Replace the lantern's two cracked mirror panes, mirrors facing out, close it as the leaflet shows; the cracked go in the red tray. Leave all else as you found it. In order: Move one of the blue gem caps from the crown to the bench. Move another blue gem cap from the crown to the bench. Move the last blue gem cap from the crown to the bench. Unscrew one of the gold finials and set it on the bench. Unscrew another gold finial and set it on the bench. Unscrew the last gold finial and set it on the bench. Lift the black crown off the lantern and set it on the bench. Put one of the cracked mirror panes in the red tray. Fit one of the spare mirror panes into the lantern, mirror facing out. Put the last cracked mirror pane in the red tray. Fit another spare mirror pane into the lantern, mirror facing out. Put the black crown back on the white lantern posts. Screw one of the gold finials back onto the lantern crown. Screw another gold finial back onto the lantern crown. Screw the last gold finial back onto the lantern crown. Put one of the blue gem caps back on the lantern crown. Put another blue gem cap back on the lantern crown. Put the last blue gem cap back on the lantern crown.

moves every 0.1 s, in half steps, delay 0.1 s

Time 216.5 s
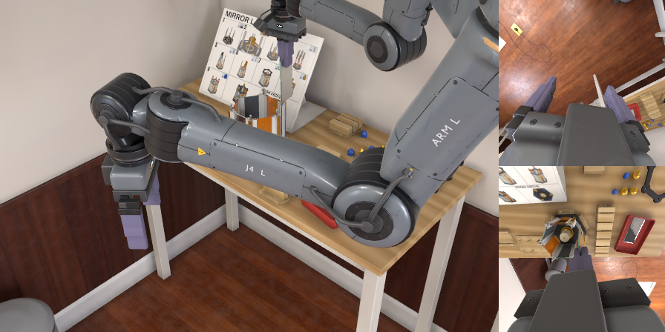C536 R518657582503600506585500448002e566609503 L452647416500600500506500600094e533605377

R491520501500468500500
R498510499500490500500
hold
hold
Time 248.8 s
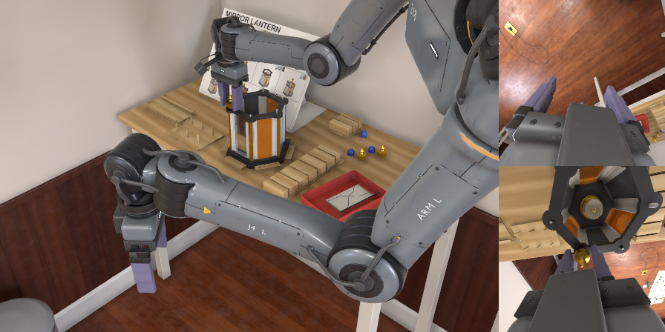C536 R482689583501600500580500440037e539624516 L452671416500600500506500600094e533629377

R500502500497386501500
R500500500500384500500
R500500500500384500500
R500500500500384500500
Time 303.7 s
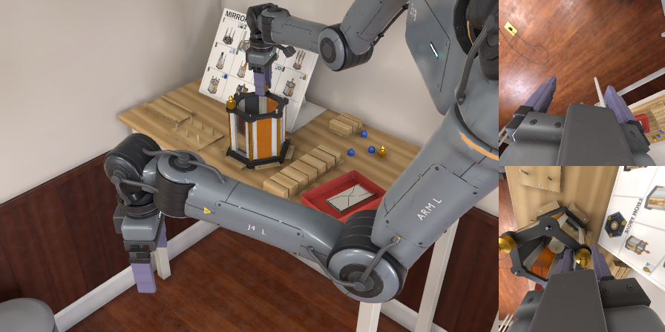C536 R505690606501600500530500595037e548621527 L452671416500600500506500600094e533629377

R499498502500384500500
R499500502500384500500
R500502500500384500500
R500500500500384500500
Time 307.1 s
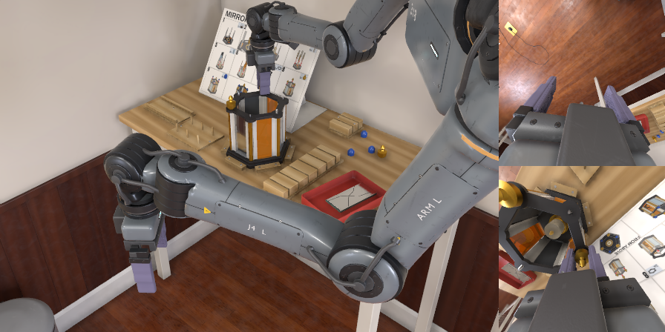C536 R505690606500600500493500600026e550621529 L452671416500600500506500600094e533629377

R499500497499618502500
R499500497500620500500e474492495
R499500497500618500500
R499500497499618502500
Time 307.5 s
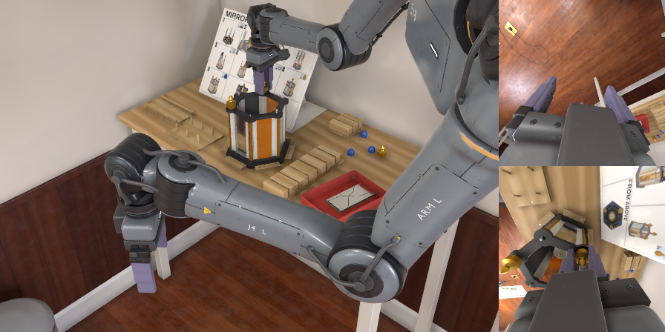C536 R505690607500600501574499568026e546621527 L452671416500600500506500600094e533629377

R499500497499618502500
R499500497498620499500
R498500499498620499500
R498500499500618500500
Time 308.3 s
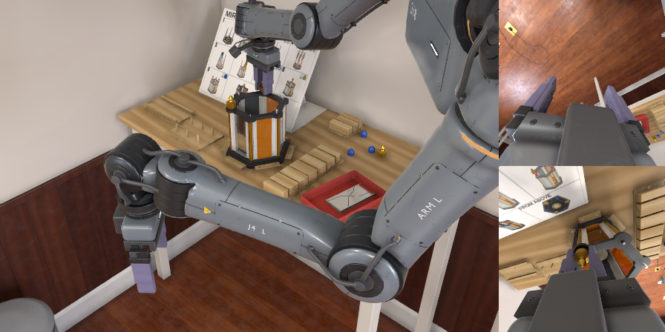C536 R505690606500600500552500415027e531611531 L452671416500600500506500600094e533629377

R500498500500504500500
hold
R500500500
hold
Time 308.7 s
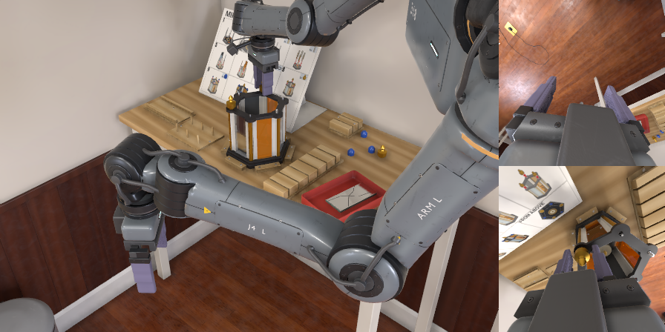C536 R505689606500600500543500410040e530610531 L452671416500600500506500600094e533629377

hold
hold
R500492500500474500500
R500482500500444500500
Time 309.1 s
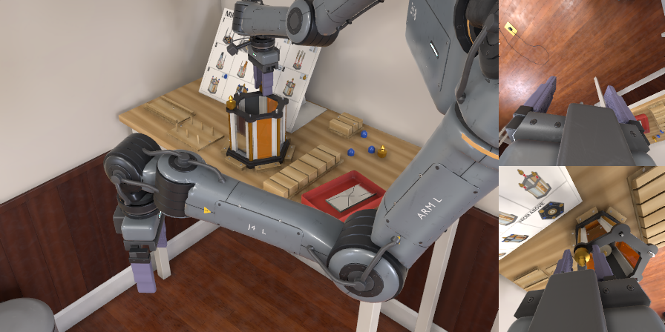C536 R505689606500600500545500411040e530610531 L452671416500600500506500600094e533629377

R500478500500420500500
R500470500500406500500
R507452498500416500500
R519442494500432500500
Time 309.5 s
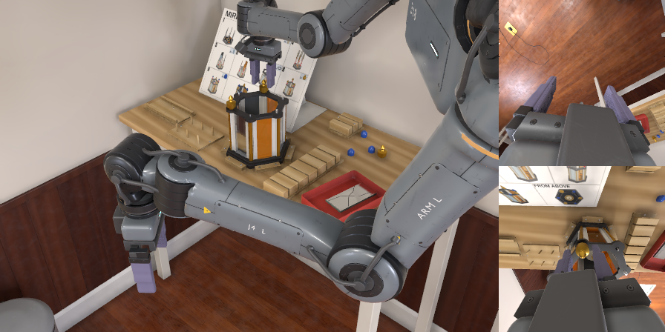C536 R505683606500600500589500454040e536615529 L452671416500600500506500600094e533629377

R548464485511446500500
R576496477521456501500
R592526469523464502500
R592538474522470504500
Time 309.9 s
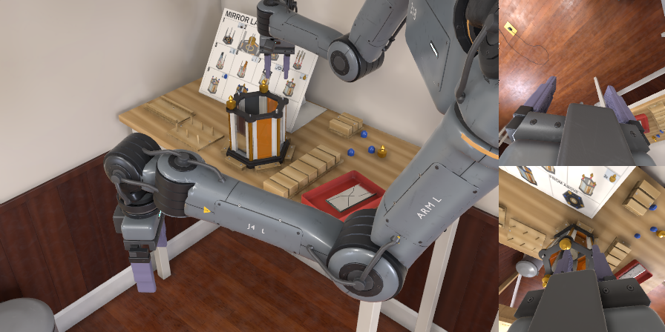C536 R518677602498599511600502493040e553625522 L452671416500600500506500600094e533629377

R590544475519472505500
R590546473514472503500
R592548469504472499500
R593548467495472496500
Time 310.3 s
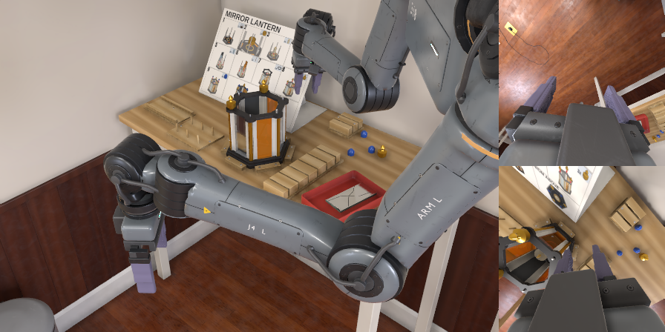C536 R538687596492597521599505516040e557633500 L452671415500600500506500600094e533629377

R593548466489472494500
R593548466489472494500
R591546465489472494500
R591546465490472492500
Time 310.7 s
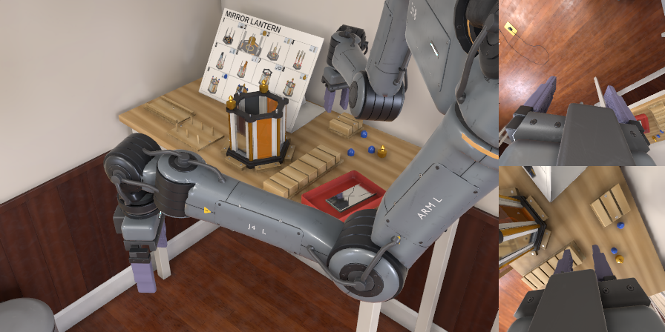C536 R558698589491599513593503537040e559634493 L452671416500600500506500600094e533629377

R593546466491470490500
R594546464491470490500
R591546465491472490500
R586548469493472491500
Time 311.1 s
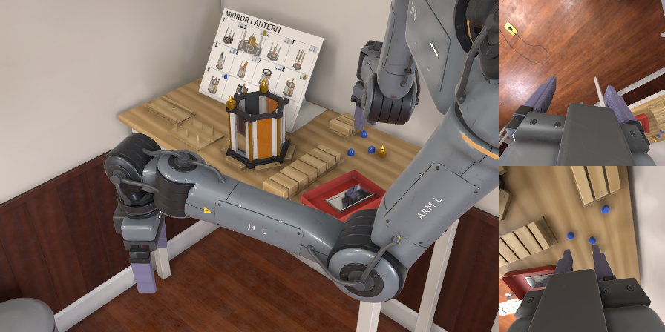C536 R579708581496600504582501557040e565635492 L452671416500600500506500600094e533629377

R561550479496476494500
R529546489497482497500
R510526497
R502508501500498500500
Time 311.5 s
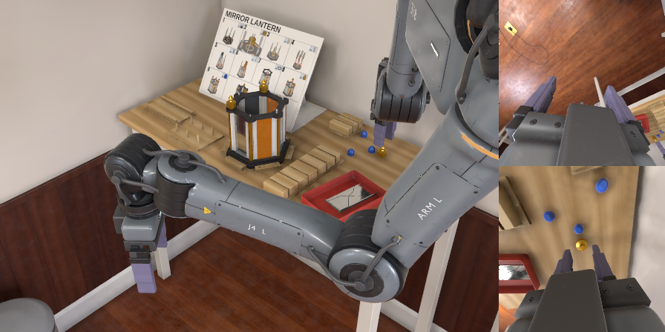C536 R590718577500600500572500570040e570635493 L452671416500600500506500600094e533629377

hold
hold
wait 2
R500512500
R500526500
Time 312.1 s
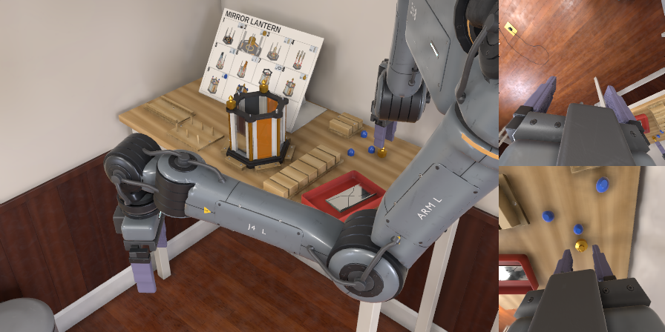C536 R590719577500600500571500570040e571635493 L452671416500600500506500600094e533629377

R500534500
R500536500
R500534500
R500528500501500498460
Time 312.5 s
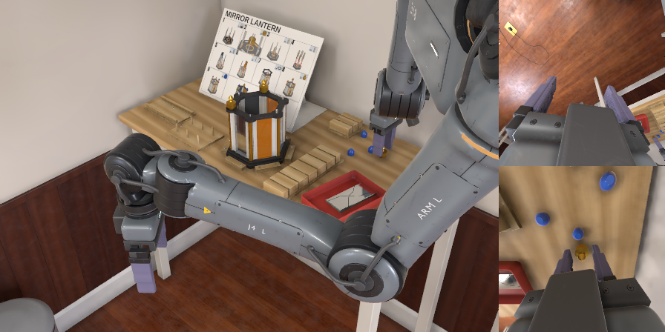C536 R590727577500600500571500570040e571635496 L452671416500600500506500600094e533629377

R500516500
hold
hold
hold
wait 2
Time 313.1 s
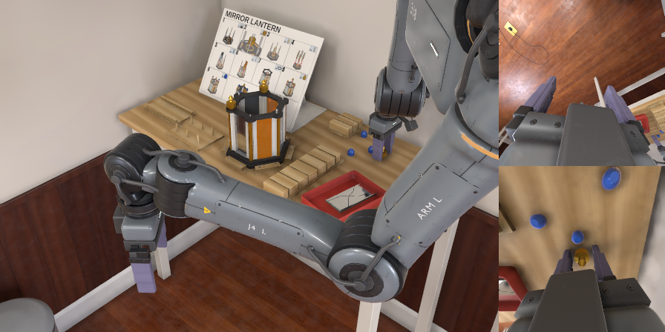C536 R590729577500600500571500570040e572635498 L452671416500600500506500600094e533629377

hold
hold
hold
R500496500499496502500
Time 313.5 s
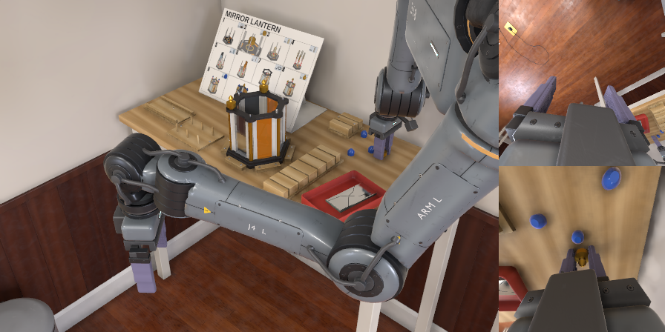C536 R590729577501600500571500570026e572635498 L452671416500600500506500600094e533629377

R498476499499482502500
R494450500500464500500
R475430499500436500500
R454420498500410500500
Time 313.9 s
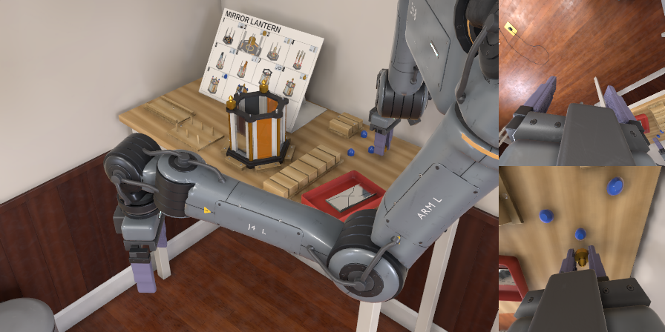C536 R589724577500600500561500580026e573635494 L452671416500600500506500600094e533629377

R429428498500402500500
R411440498499402502500
R401448498497406501500
R399452498498408499500
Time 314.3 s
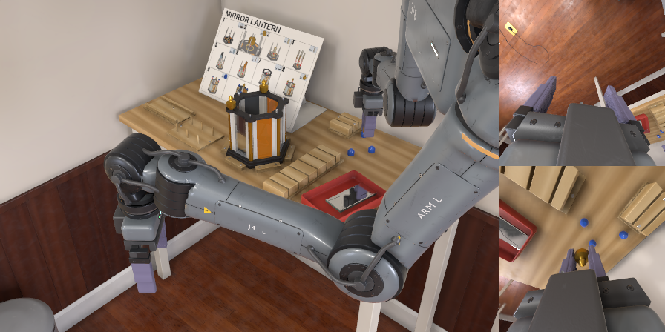C536 R575708577500600500494500600026e574635488 L452671416500600500506500600094e533629377

R401454498499408502500
R401454498499408502500
R398452499499408502500
R400452500499408502500e458498517
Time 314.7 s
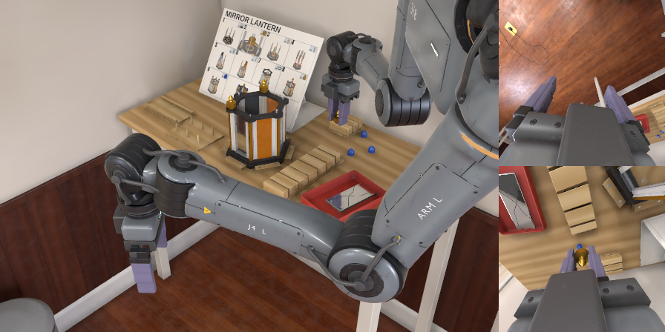C536 R553698576501600500431500572026e571635490 L452671416500600500506500600094e533629377

R401452498500408500500e453496519
R401452496500410500500e446494525
R403452499500410500500e439490527
R405456498498412499500e437486526
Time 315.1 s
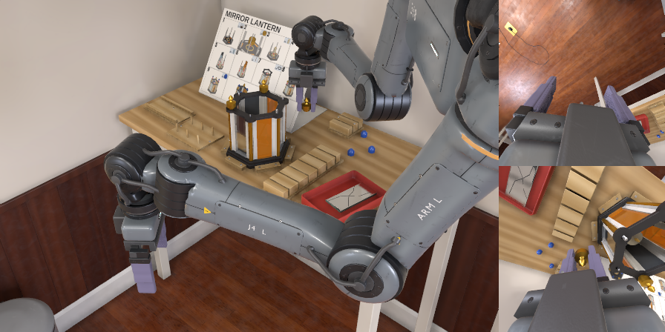C536 R531687575500600501400500509026e560635494 L452671416500600500506500600094e533629377

R426472499498426499500
R449490499499442502500
R477502500499468502500
R494504500
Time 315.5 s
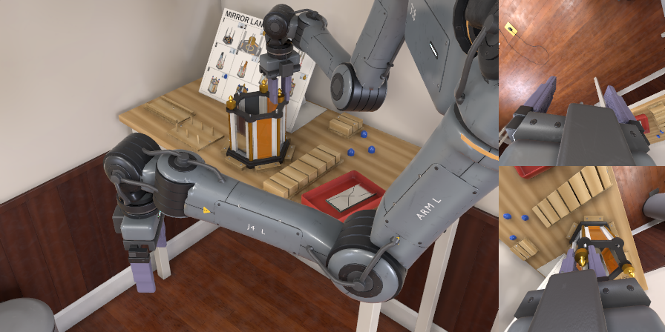C536 R514680575500600500412500453026e550632499 L452671416500600500506500600094e533629377

R500502500
hold
hold
R501518498
R501532498
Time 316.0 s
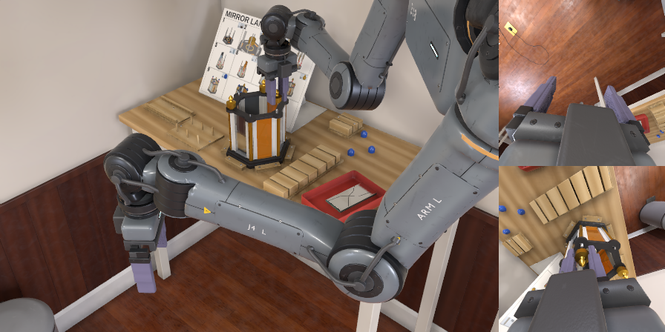C536 R513681575500600500413500450026e550632500 L452671416500600500506500600094e533629377

R503532499
R501522503
R499512502
hold
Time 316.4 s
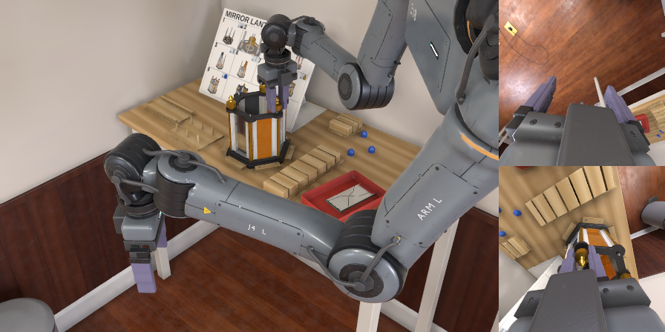C536 R514687575500600500413500450026e555633502 L452671416500600500506500600094e533629377

hold
hold
R500504500
R500508500500508500500
R502506501500548500500
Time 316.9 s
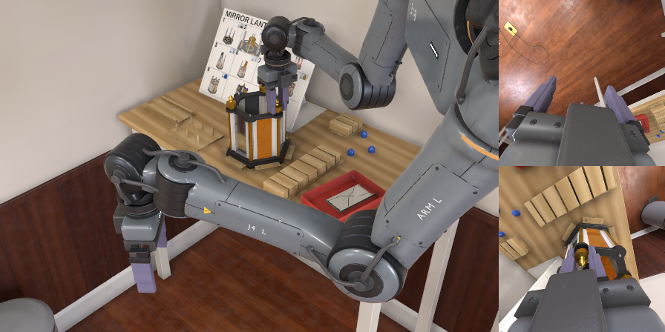C536 R514688575500600500413500450026e556633503 L452671416500600500506500600094e533629377

R502506501500594500500
R502506501500614500500
R502506501500618500500
R502506501500618500500
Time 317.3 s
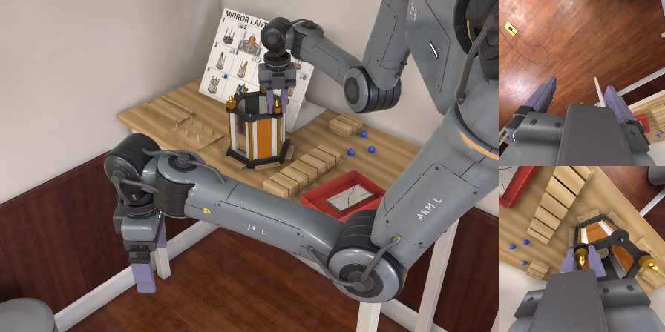C536 R513688575500600500400500506026e558634500 L452671416500600500506500600094e533629377

R502506501500618500500
R502506501500618500500
R503506499500618500500
R503506499500618500500
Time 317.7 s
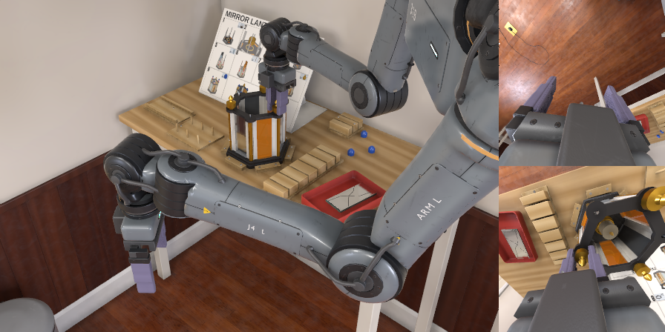C536 R513688575500600500442500582026e561634498 L452671416500600500506500600094e533629377

R503506499500618500500
R503506499500620500500
R503506499500618500500
R503506499500618500500
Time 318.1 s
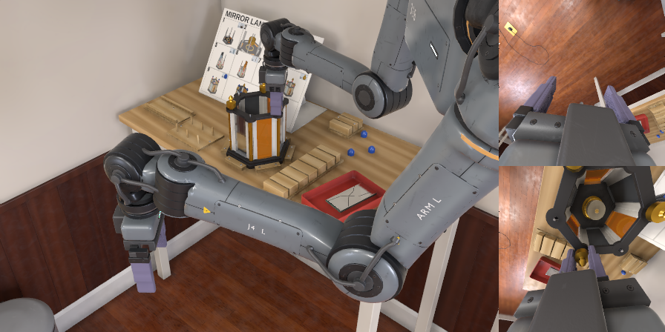C536 R513689575500600500528500596026e563634499 L452671416500600500506500600094e533629377

R503506499500618500500
R503506499500618500500
R503506499500618500500
R503506499500618500500
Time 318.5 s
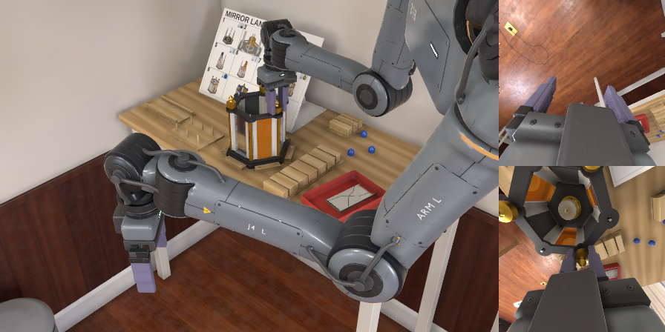C536 R513689575500600500592500538026e563634501 L452671416500600500506500600094e533629377

R503506499500618500500
R503506499500620500500
R503506499500610500500
R501506498500568500500
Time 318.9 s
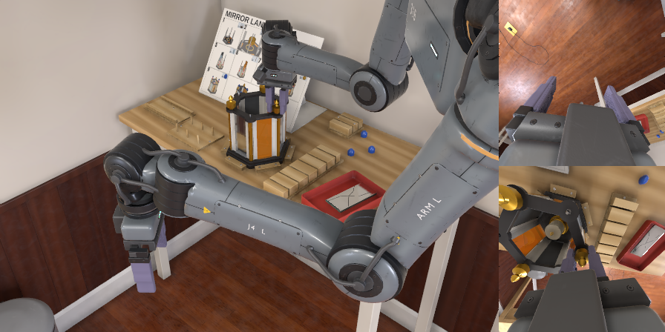C536 R513689575500600500588500452026e562633505 L452671416500600500506500600094e533629377

R501506498500524500500
R501506498500506500500
hold
R503506499500500500511
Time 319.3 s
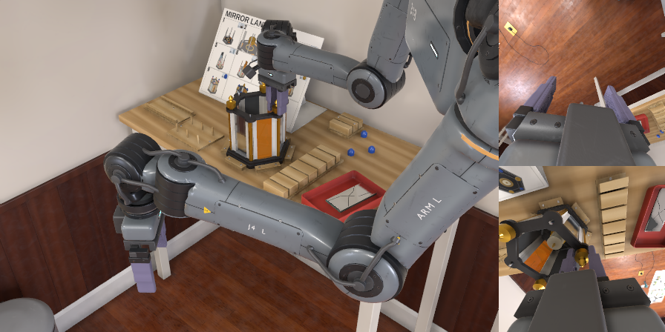C536 R513689575500600500569500428026e561633507 L452671416500600500506500600094e533629377

hold
hold
hold
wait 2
R498498499500492500500
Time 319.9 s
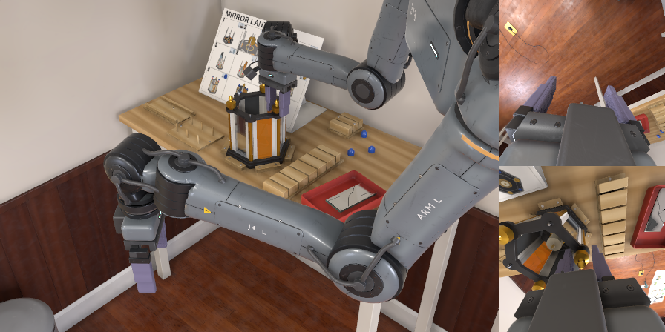C536 R514689575500600500569500428037e561633506 L452671416500600500506500600094e533629377

R498498499500450500500
R500500500500406500500
R500500500500388500500
R500500500500384500500
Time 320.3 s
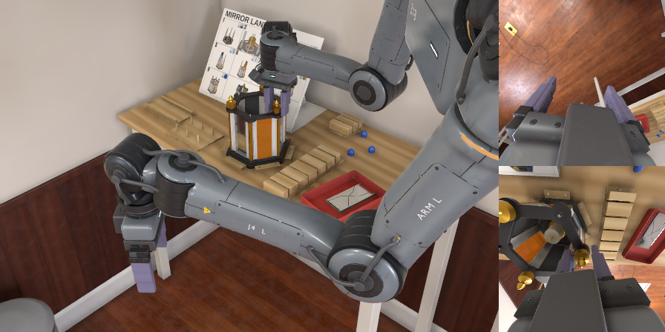C536 R514689575500600500591500458037e562633504 L452671416500600500506500600094e533629377

R499498502499384502500
R500500500499384502500
R500500500500384500500
R502500501500384500500
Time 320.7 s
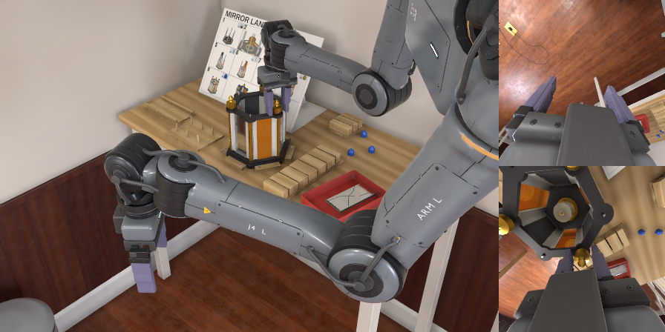C536 R514689575500600500589500545037e563634500 L452671416500600500506500600094e533629377

R500500500500384500500
R498500499500386500500
R500500500500386500500
R500498500499384502500
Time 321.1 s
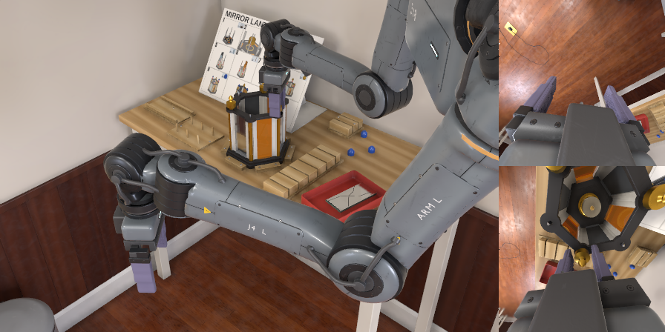C536 R514689575500600500521500598037e563634499 L452671416500600500506500600094e533629377

R500498500499384502500
R500500500500384500500
R500500500500384500500
R500500500500384500500
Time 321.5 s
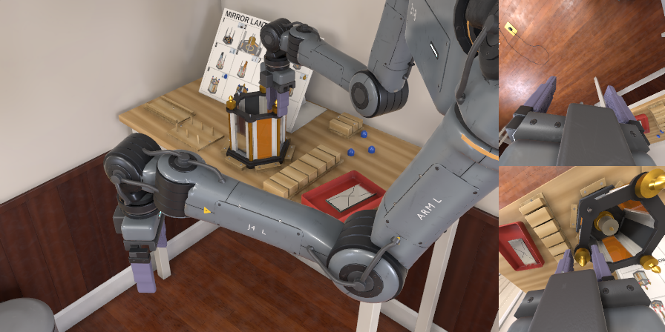C536 R514689575500600500437500578037e561634499 L452671416500600500506500600094e533629377

R500500500500384500500e494498506
R500500500500386500500
R500500500500386500500
R499498502500392500463
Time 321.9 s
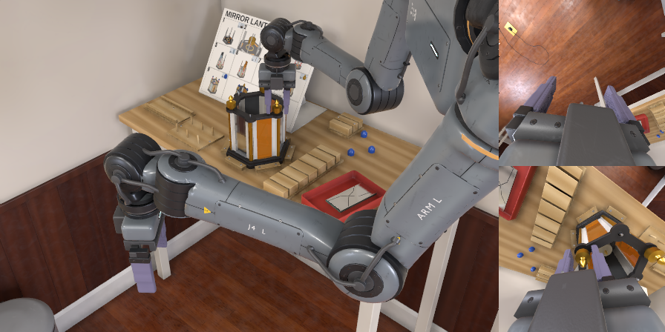C536 R514689575500600500400500500037e559634500 L452671416500600500506500600094e533629377

R499498502500434500500
R500500500498478499500
hold
R500500500
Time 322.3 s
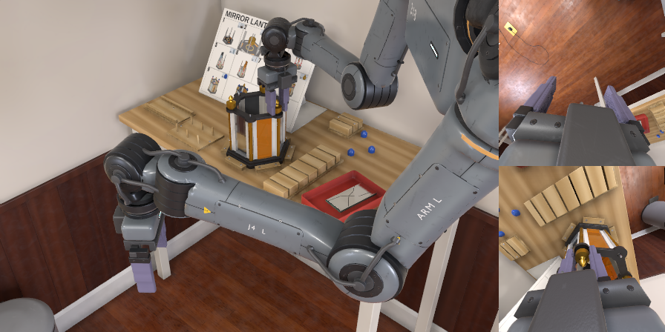C536 R514689575500600500414500450026e556633503 L452671416500600500506500600094e533629377

hold
R500500500500508500500
R500500500500550500500
R500500500500594500500
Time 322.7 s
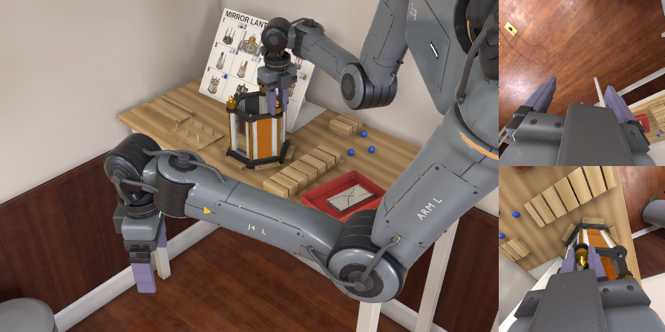C536 R514689575500600500410500456025e556633503 L452671416500600500506500600094e533629377

R500500500500614500500
R500500500500616500500
R500500500500616500500
R500500500500616500500
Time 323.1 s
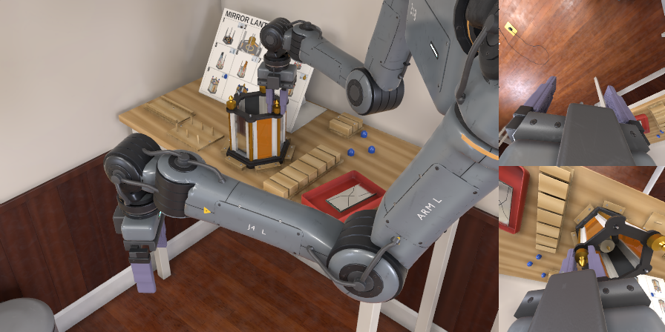C536 R514689575500600500408500540025e559634500 L452671416500600500506500600094e533629377

R502500501500616500500
R502500501500616500500
R502500501500616500500
R503500499500616500500
